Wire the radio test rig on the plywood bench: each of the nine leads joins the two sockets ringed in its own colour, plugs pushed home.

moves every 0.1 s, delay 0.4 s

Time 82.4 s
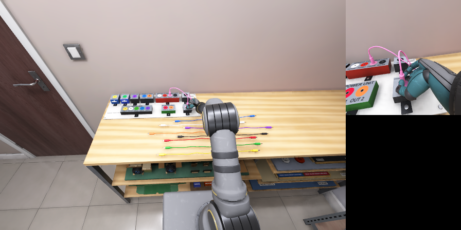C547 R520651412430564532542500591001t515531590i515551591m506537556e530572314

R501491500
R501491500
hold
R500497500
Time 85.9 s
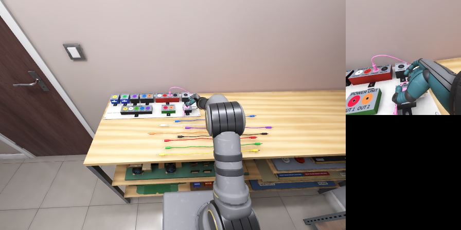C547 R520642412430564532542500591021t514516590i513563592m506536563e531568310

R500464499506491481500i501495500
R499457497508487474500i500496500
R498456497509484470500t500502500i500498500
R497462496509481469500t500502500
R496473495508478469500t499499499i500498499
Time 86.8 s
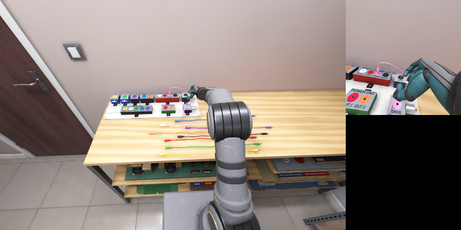C547 R520627411449581529522480595012t514522591i514557592m506536563e529562303

R492501490504469477500
R493507490504468478500i500502500
R493514489504468479500i500501500
R494522489505467480500
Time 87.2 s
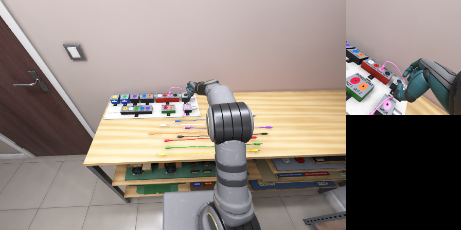C547 R519624409469592523489472595011t514522590i515555591m505536562e528560301

R495527489505467480500
R495533489505466481500e498512513
R495536489505466482500
R495539489506466482500
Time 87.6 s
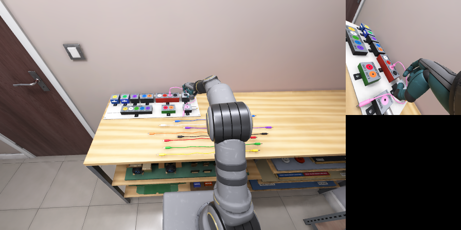C547 R517626405485597520451476584011t514523591i514556591m505536562e529561302

R496539489506468483500
R497535490505473486500
R498528492503479489500
R499517495502487493500
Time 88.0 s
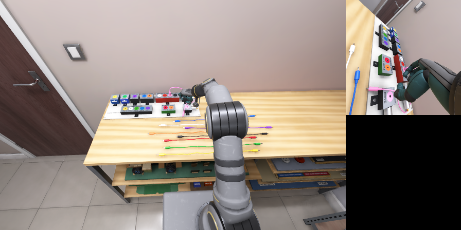C547 R515635402499598522421485560011t514523591i514556591m505536562e528564306

hold
R500503499500497499500
hold
hold
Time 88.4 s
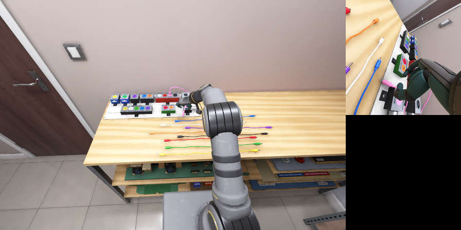C547 R514642399506596528405497531011t514523591i514556591m505536562e528564310

hold
R501506501501501500500t500503500i500497500
R502513503502501499500t500503499i500498499
R503518504503502499500t500502500i500498500
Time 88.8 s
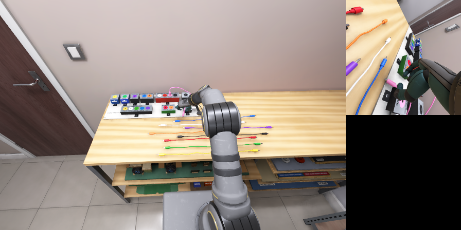C547 R514648398508595529403500526011t514523591i514556591m505536562e528569311

R503519504t500502499i500498499
R503516504503502500500t501505498i501495498m500500498
R502513503t500499500i500499500m499500500
R501510503t500502499i500497499m500500499
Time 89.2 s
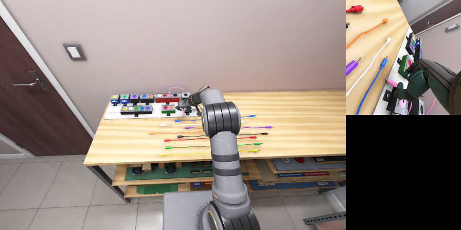C547 R514650399508595530403500526008t514525591i515555591m505536562e528569311

R501508502t500498501i499502502m500500501
R501505502
Rt500498501
Ri500501500
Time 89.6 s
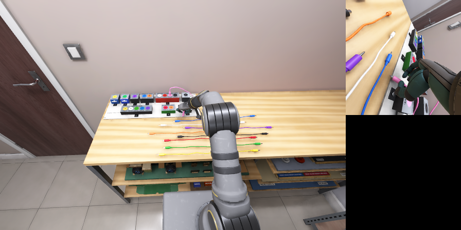C547 R514651400509594532404500527004t515528589i515551590m505536561e529567313

hold
hold
R501499500t500505500i500495500
hold
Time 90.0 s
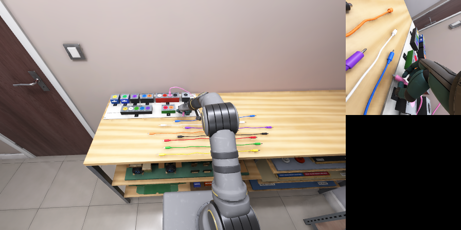C547 R514653401509594533404500528006t514526590i515553592m505536562e529568314

hold
Ri501495500
Rt500498500i500499500
Rt501501498i501496498m500500499
Rt501506496i501493495m500500497
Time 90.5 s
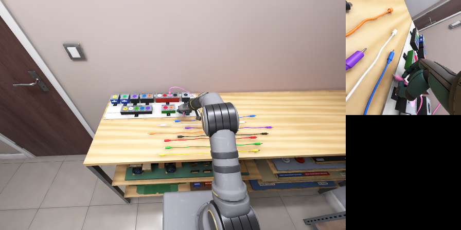C547 R515653401509594533404500527001t514529591i515550592m505536562e529568314

Rt501508496i502492495
Rt501508496m500500497
Rt501510495i502491495m500500497
hold
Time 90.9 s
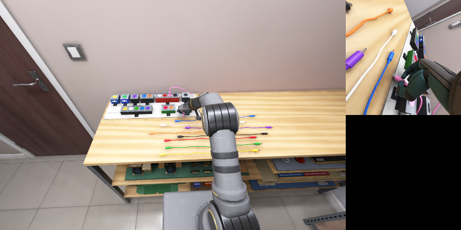C547 R515657401509594533404500528001t515528590i515548592m505536562e529572314

Rm500500497
hold
hold
R501491500t501508496i500492496m500500498
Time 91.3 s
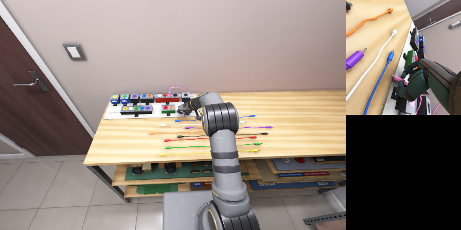C547 R515653401509594533404500527001t515529590i517548592m505536558e529568314

R501481500500501499500
R504470501501503499500t501507497m500501498
R507462503503506498500i500493496
R515454506506512496500m500501499
R522447510509519494500
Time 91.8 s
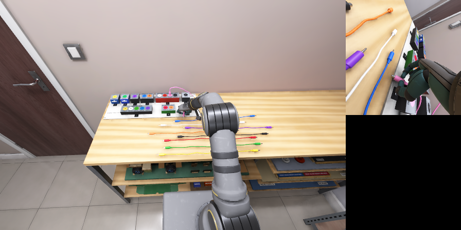C547 R515653401509594533404500527001t515529590i517548592m505536555e529568314

R530444513512524491500e489476471
R534445514514528490500
R536455513515529488500
R537467512516529487500i500494497
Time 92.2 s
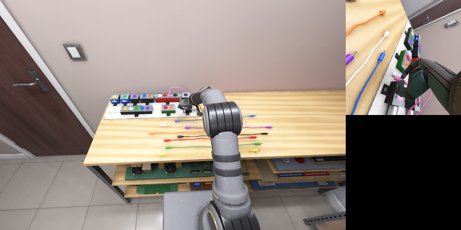C547 R516643402513593535405501532002t515528591i516548592m505537553e529563310

R535483510517527485500
R531495509519524483500
R518501507521519480500
R502504505523513478500
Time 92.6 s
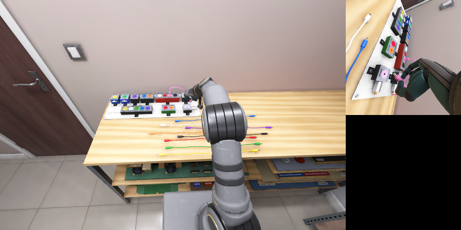C547 R527630406532586540418504558002t515528591i516548592m505538553e525561301

R478507503525506478500
R459511502525499480500
R454520502521495484500
R460528503516494488500
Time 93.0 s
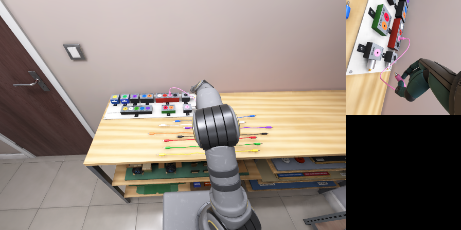C547 R538626409557570543438503578002t515528591i515548592m505538553e519560298

R472535505510495493500
R484539506506497496500
R493537507503498498500
R499532506
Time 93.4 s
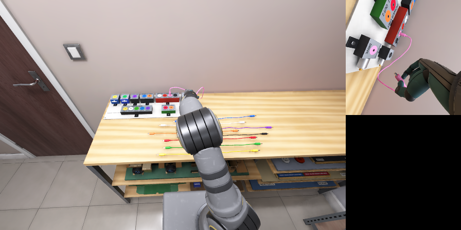C547 R530628410571544555440496580002t515528591i515548592m505538553e511564298

R501521504
hold
hold
hold
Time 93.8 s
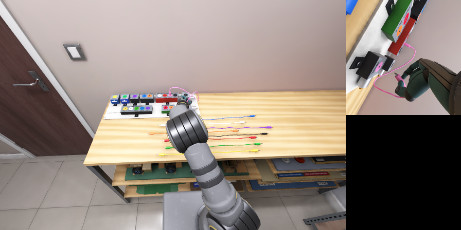C547 R522639412571534562437493577002t515528591i515548592m505538553e506571304

hold
R503503502497500498500
R504506504494500495500
R505508505492500494500
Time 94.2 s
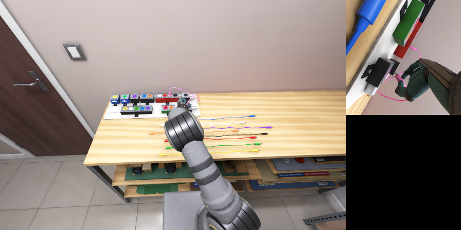C547 R522640413571533563436493576002t515528591i515548592m505538553e505571307

R504507504493500494500
R503507502
R502506501497500498500
hold
hold
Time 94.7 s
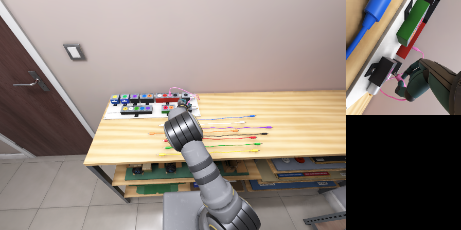C547 R523646414572533561436499577002t515528591i515548592m505538553e505576307

R501501500
hold
Rt500506497
hold
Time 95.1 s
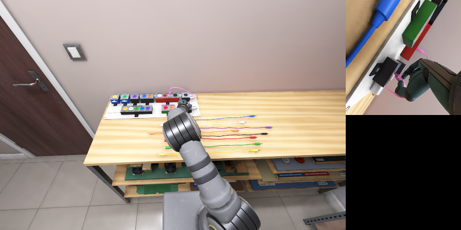C547 R524648414573534559436504577002t515528591i515548592m505538553e504577308

hold
R500500499
R499499499
R498499498
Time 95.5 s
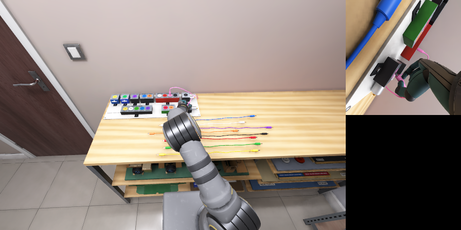C547 R524648414573534559436505577002t515528591i515548592m505538553e504577308

R497499497
R496500496
R496500496
R496500497
